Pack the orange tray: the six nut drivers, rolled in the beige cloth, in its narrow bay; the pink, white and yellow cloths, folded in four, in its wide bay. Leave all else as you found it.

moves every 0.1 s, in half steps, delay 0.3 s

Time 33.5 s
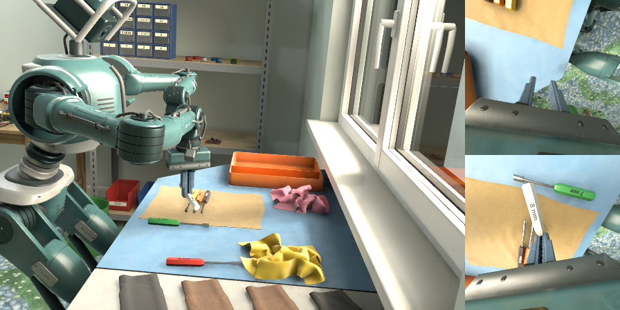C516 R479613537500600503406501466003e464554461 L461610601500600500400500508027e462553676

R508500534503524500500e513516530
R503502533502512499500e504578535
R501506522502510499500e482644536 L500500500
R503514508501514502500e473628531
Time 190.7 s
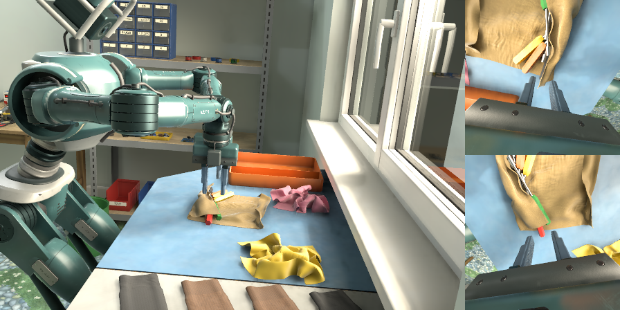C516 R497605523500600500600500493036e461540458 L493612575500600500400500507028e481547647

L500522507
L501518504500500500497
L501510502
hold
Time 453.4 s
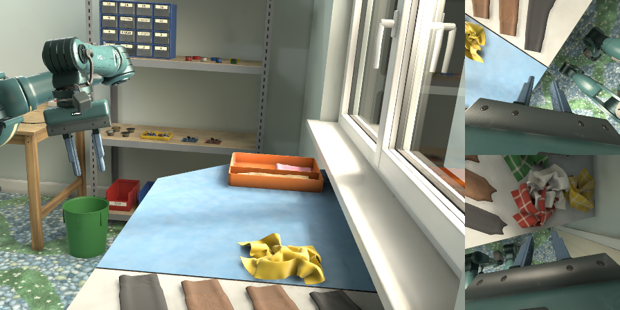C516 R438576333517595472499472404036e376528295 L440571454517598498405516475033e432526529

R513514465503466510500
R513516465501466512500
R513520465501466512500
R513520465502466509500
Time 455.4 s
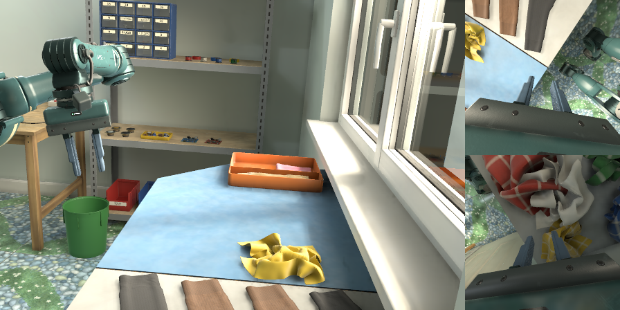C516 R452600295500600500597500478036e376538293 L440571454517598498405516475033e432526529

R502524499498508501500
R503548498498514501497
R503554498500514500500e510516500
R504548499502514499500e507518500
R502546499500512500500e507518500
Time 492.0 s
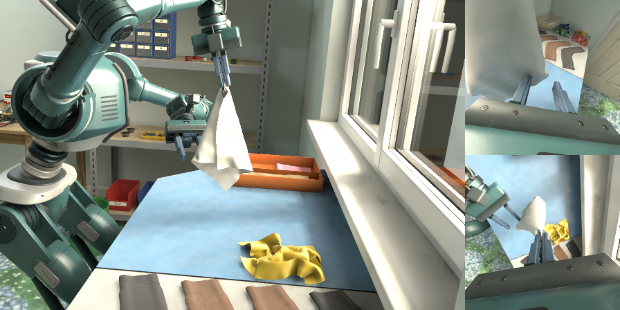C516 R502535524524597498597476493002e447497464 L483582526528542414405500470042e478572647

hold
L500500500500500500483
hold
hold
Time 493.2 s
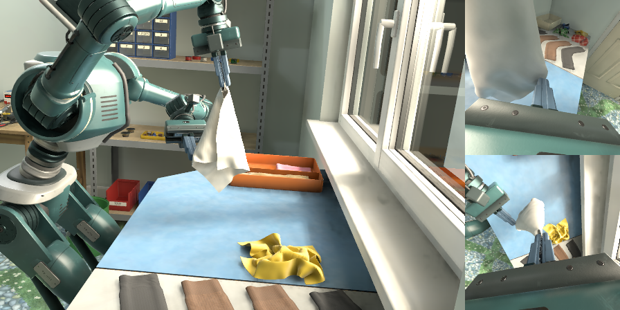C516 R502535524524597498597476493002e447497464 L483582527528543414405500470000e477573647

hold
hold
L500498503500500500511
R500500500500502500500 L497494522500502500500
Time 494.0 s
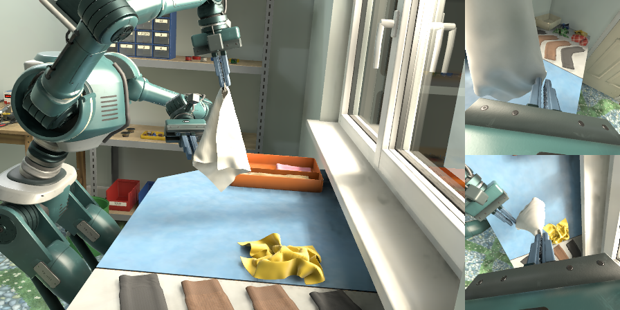C516 R502536524524597498597476492002e447497464 L482582527527543414405500470006e477572649

R500500500500514500500 L497490545500504500508
R499500498501516502500 L497492542500504500500
R499500498501518502500 L497494540500504500504
R500500500501520502500e494490509 L499496536
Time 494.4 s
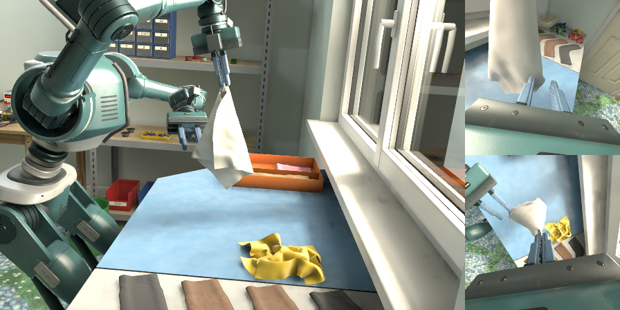C516 R502535524524597496596476485002e447497465 L481579540524542413404500474030e471565662

R500500500500520500500 L501498532
R499500498500522500500 L503500528
R499500498501522502500 L507500525500500500505
R499500498501524502500 L508500524
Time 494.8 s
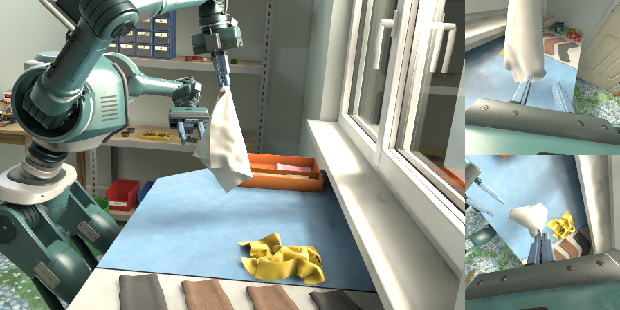C516 R501536524522597494593477472002e447495466 L481577549522542412403500476042e464560671

R499500498500524500500 L509500521
R499500498500526500500 L509500521500498500500
R499500498501526502500 L510500520500498500504
R499500498501528502500e495488514 L512500519500498500500
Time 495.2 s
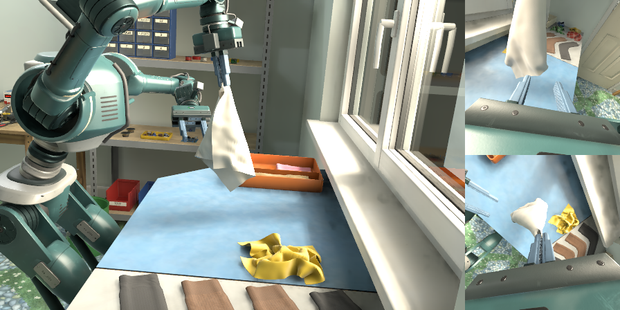C516 R501536524520597490587478456002e446494468 L482577555522542412403500476047e459557677

R498500497498528501500 L512500516
R498498497498530501500 L512500513500498500500
R499500498500532500500 L512502509500496500500
R499500498499532498500 L506502505
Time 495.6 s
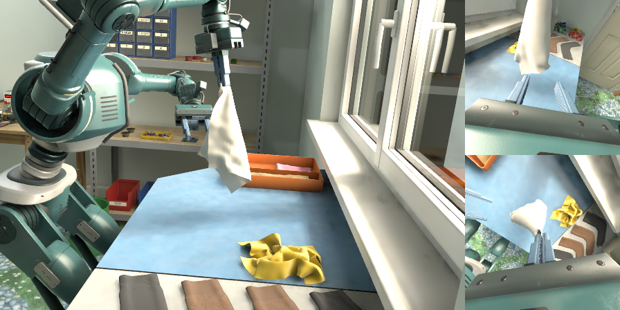C516 R501536523518598487578478441002e446492471 L484577558523542412403500475051e455556680

R498500497499532498500
R498500497499532498500
R498500497499530498500e495490516
R499500498499520498500
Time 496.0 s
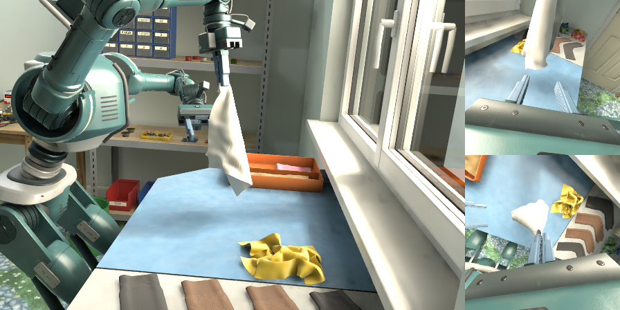C516 R500535523514597482560477423002e446490474 L486577561525542413404500473051e454555681

L500498500
R500500500
hold
hold
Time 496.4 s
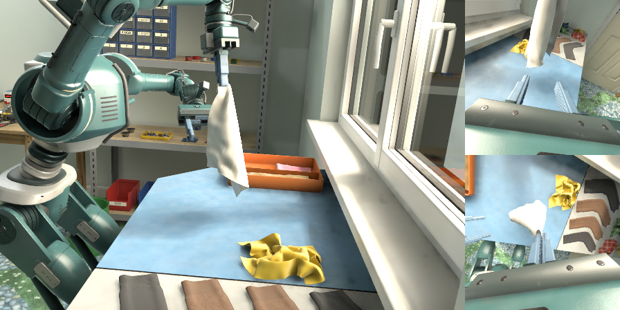C516 R500535522511597478542476413002e445489477 L486577561525542413404500473051e454555681

hold
hold
R501500502
hold
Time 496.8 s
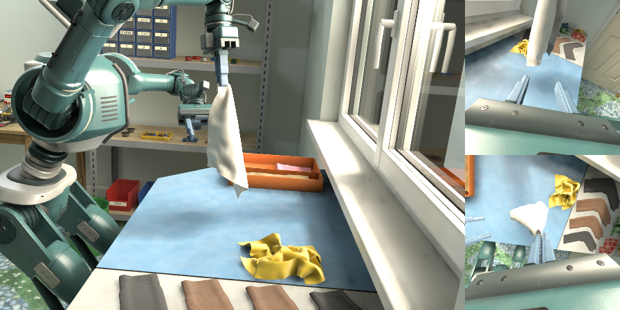C516 R500535522511597478542476413002e445489477 L486577561525542413404500473051e454555681

hold
hold
hold
hold
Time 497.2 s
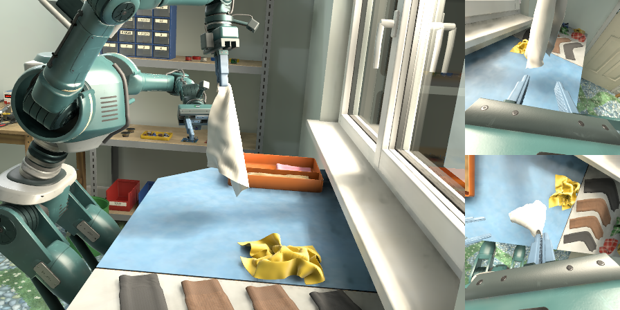C516 R500535522511597478542476413002e445489477 L486577561525542413404500473051e454555681

hold
hold
hold
hold
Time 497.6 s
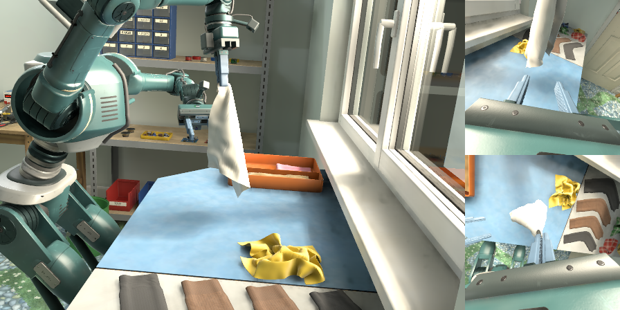C516 R500535522511597478542476413002e445489477 L486577561525542413404500473051e454555681

hold
hold
hold
hold
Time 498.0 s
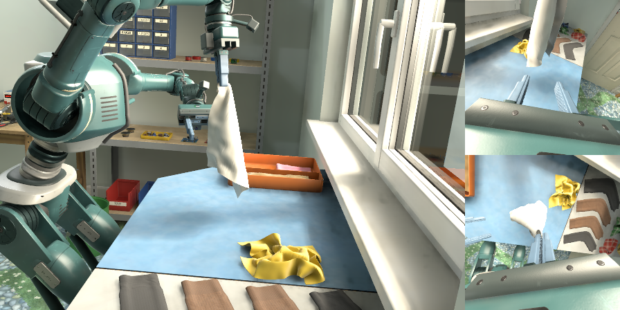C516 R500535522511597478542476413002e445489477 L486577561525542413404500473051e454555681

hold
hold
hold
hold
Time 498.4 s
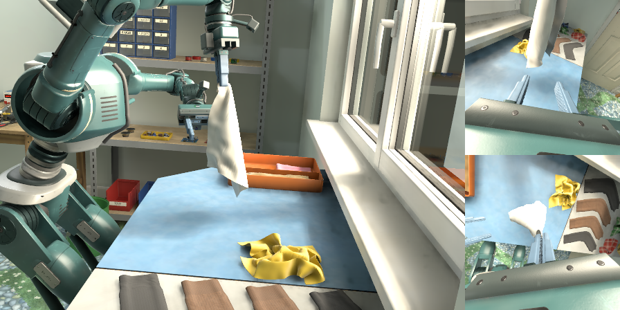C516 R500535522511597478542476413002e445489477 L486577561525542413404500473051e454555681

hold
hold
hold
hold
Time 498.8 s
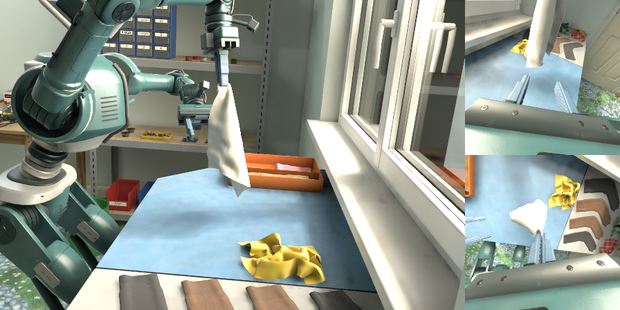C516 R500535522511597478542476413002e445489477 L486577561525542413404500473051e454555681

hold
hold
hold
hold
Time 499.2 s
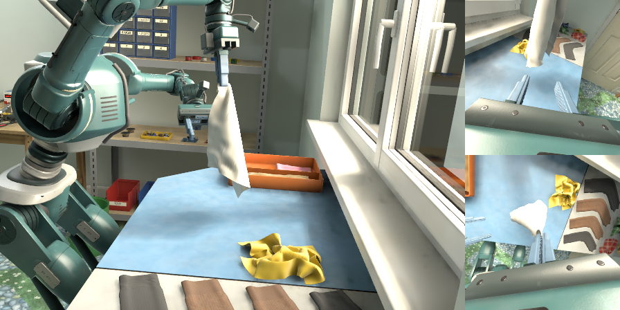C516 R500535522511597478542476413002e445489477 L486577561525542413404500473051e454555681

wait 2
R500500500501504502500 L502502489500498500500
R500500500501510502500 L502502476499496498496
R502500499500514500500 L501502469497492500500e529514478
R500500500500514500500 L502500466496492498494
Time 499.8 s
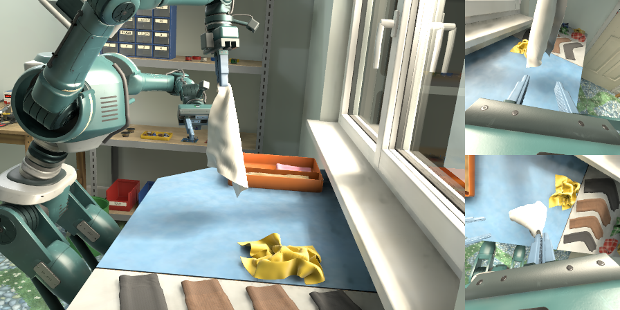C516 R500535522511597478542476412002e445489477 L486577561525542413404500472051e454555681

R498500501500514500500 L504500462496492498500
R500500500500516500500 L504502459496490498496
R500500500500518500500 L503502458494490499500
R500500500500518500500 L501500459493490498497
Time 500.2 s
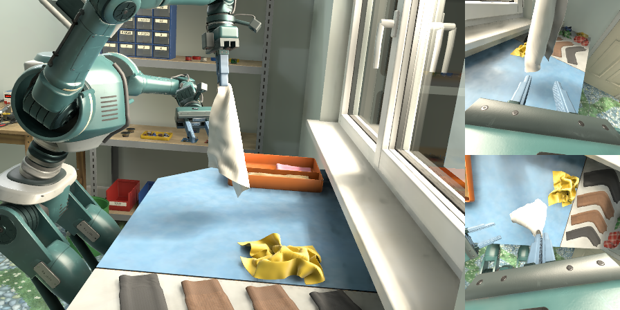C516 R500535522508597478533476409002e446488478 L487577554530540413405501468044e460558676

R500500500500516500500 L503500460495490496500
R500500500500516500500 L503500460496490498497
R500500500500516500500 L503500460494492499500
R500500500500514500500 L502502463493492498500
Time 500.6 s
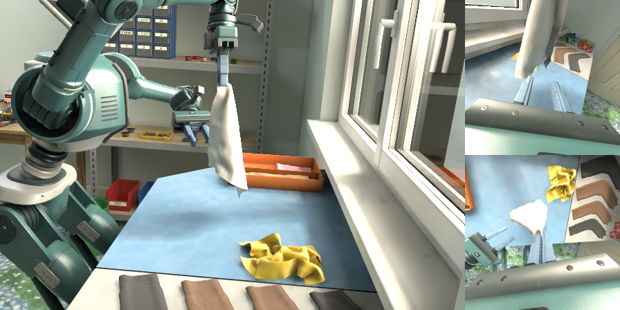C516 R500535522505597477521476405002e446488479 L487578544537536414408501461037e467568667

R500500500500512500500 L501502469496494498500
R500500500500510500500 L502502473497494500500
R500500500500506500500e496496508 L501500484
Re496496505 L499500496499500498497
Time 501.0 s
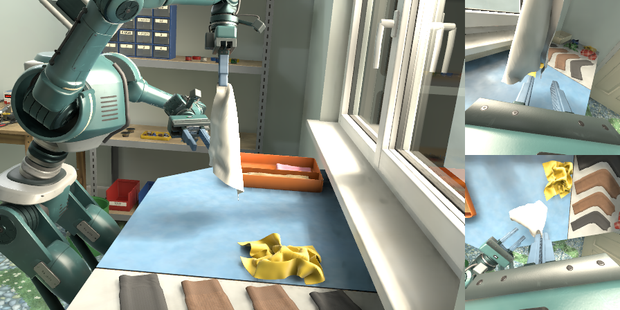C516 R500535522503597476510476403002e447488481 L488578536543532415411500455034e471576656

L500498500499500498497
L500500500500500500500
hold
hold
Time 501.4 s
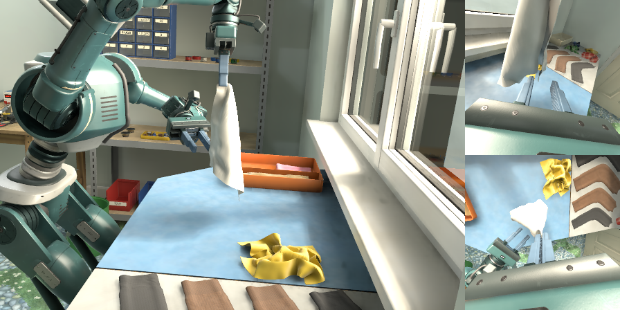C516 R500535522502597476506476403002e446487482 L488578533544531416412500453031e472580651

hold
hold
L507504490500500500497
L515510476500500500495
L517512469
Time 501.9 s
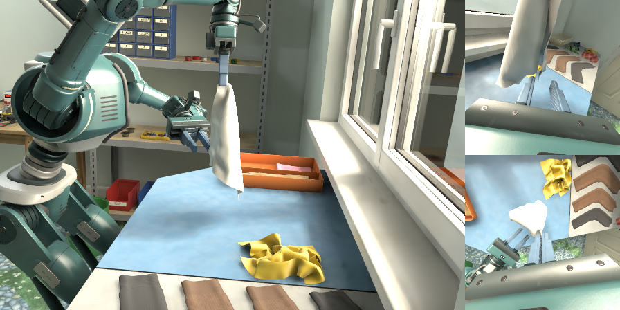C516 R500535522502597476506476403002e446487482 L488578533544531416412500453031e472580651

L517512469
L515510471
L514510472
L513508478
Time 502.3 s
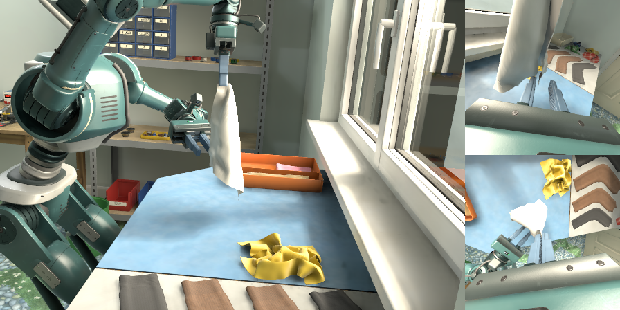C516 R500535522502597476506476403002e446487482 L490580529544531416412500453026e474581647

L511506484500500500490e506496488
L508504494
L506500501500500500487
L505500504
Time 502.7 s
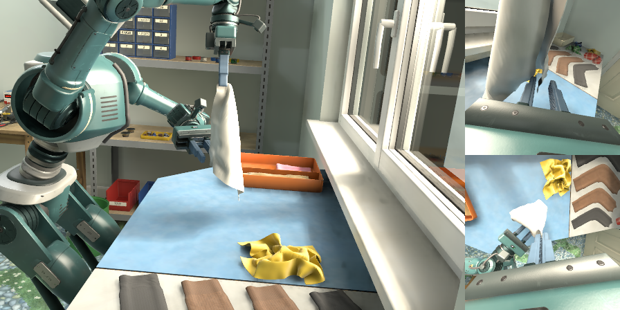C516 R500535522502597476506476403002e446487482 L493582523544531416412500453026e475583641

L505500504
L504500502
hold
hold
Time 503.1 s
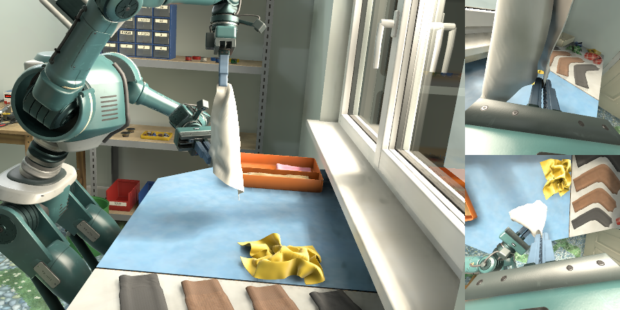C516 R500535522502597476506476403002e446487481 L495582522544531416411500453006e476581641

L500500500500500500495
hold
hold
hold
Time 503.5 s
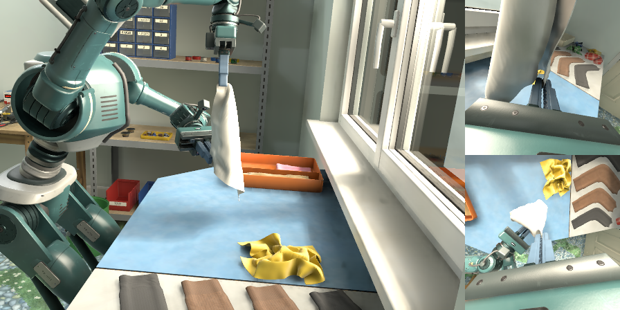C516 R500535522502597476506476403002e446487481 L496582522544531416412500453006e476581641

hold
hold
hold
R500500500500502500500 L498500501
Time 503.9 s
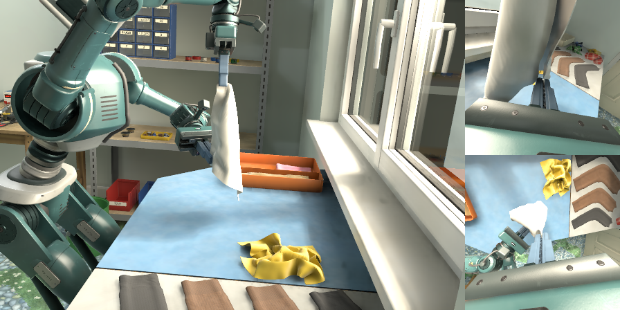C516 R500535522502597476506476403002e446487481 L496582522544531416412500453002e476581641

R503500500500506500500 L494498502504498505500
R507500502502512499500 L490498503504494509500
R508502504502516499500 L485496504506492511500
R509502506503518498500 L484496505508492511500
R510502507503520498500 L483496508510490513500
R512504509503520498500 L481496512509490516500
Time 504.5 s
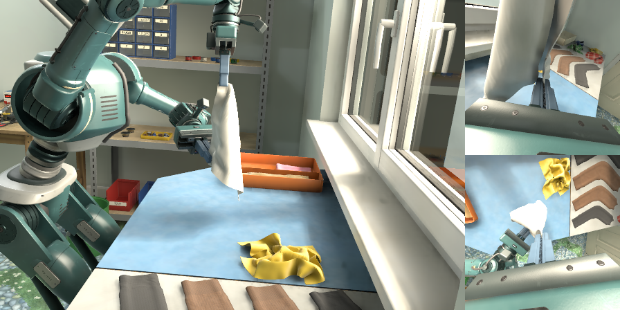C516 R501535523501597476502476403002e447487482 L494582523545534417413498451002e476581640

R511506512503522498500 L483496513511488517500
R511504512503524498500 L481492515511488517500
R512504513502524496500e504500522 L481492515511488517500
R512506516502526496500e505500524 L481492517512488519500
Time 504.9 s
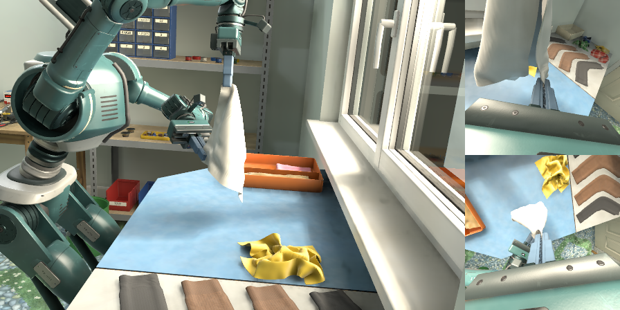C516 R503536524499598478489478403002e448488484 L491581524547543423416494446002e478579637

R513506517503528498500e509502521 L480490520512486519500
R517508519505528496500 L480488520512486519500
R517510522505528496500e518510517 L483488523513486520500
R515510523503528498500e524518512 L482488526513486520500
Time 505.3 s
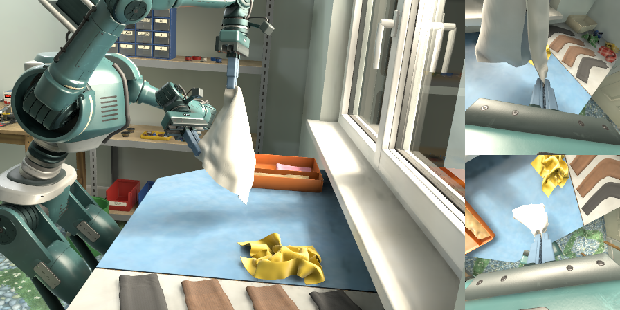C516 R505537527498598480471480406002e450488488 L487580528547555431423488438002e481575632

R515510523503530498500 L483488528514484522500
R517512525505530496500 L483486528514484522500
R516512528505530496500 L485484529514486522500e509468486
R517514529505530496500 L487482530514486522500e510456493
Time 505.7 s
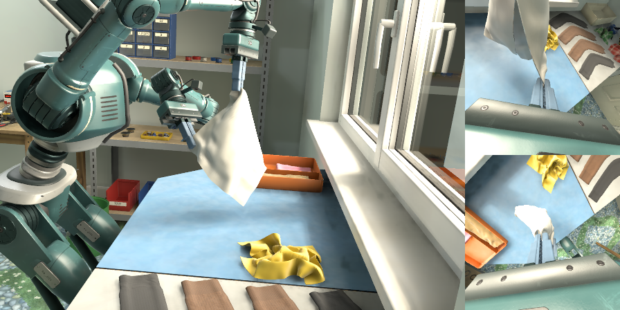C516 R509539532496599483449484416002e454490492 L483577534544569443433484428002e484570628

R516514531502530496500e520520520 L489482531514484522500e510446503
R516514531502530496500e522522519 L489482531513484520500e507442510
R517514532505530496500e515514523 L493482533513486520500e504444515
R517514532505530496500e515514523 L494480535514486522500e501444517
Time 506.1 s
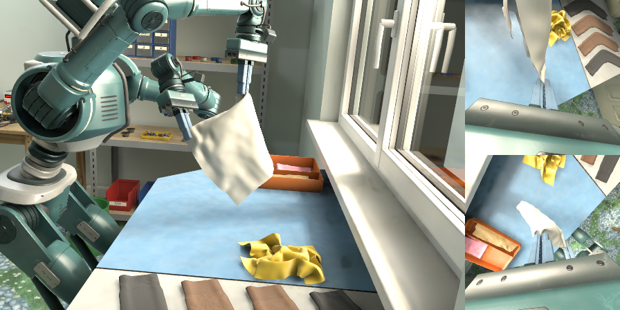C516 R513542538495599488430488429002e457492497 L479573540538582456445482419002e486562625

R517514532505530496500e520522520 L494480535514484522500e497446520
R518516534505530496500 L497480535513486520500e495446519
R515516533503528498500 L499480536513486520500e494454525
R514514535503526498500 L501480534513486520500e492456526
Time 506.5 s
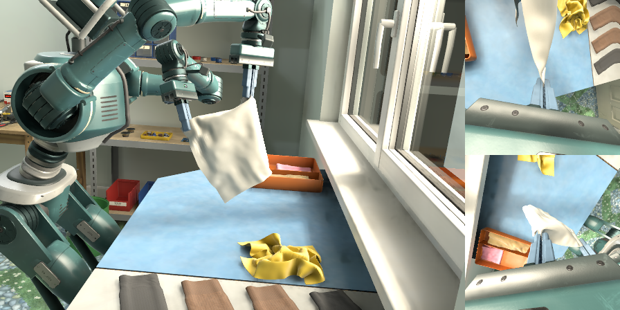C516 R517545545495599491415491447002e461497502 L478569548528591470458483411002e487550628

R515514533505526496500e514520525 L503482533512486519500e490454523
R515516533505526496500e516524521 L503480533512486519500e488456524
R514516532502526496500e514522525 L505482534511488517500e487458522
R513514530502524496500e511516527 L507482532512488516500e489460521
